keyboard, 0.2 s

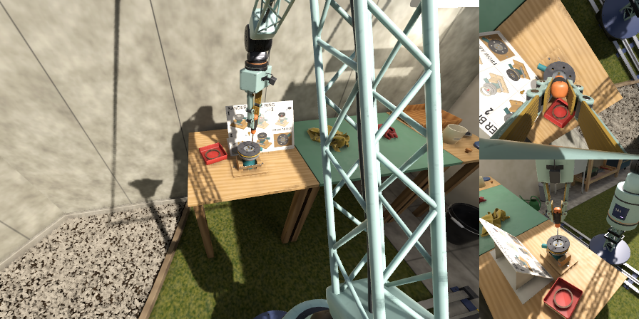R 65 469 792, 0 100 0, -56 0 -83, 31. Base. Camera 778, 0 67 74, 100 0 0

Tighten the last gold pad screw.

> a1 w1 e18 x30
